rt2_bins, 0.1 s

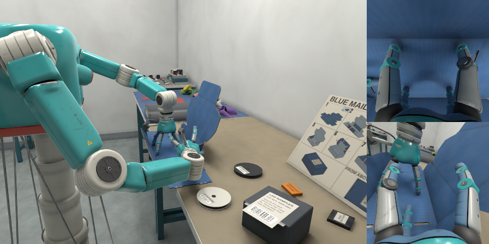R 486 -113 867, 30 95 -7, 84 -29 -46, 126, tips 0 -73 123, 73 0 123, 0 70 124, -63 0 128. L 443 9 814, 0 0 -100, -64 77 0, 126, tips 0 72 124, 73 0 124, 0 -72 124, -72 0 124. Base. Camera 155 -936 1229, 34 89 -29, 93 -36 0

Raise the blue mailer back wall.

0 128 128 128 128 128 128 25 128 128 128 128 128 128 128 129 128 127 128 127 129 140 138 125 130 131 1 128 128 128 129 128 128 128 128 128 127 128 127 128 128 128
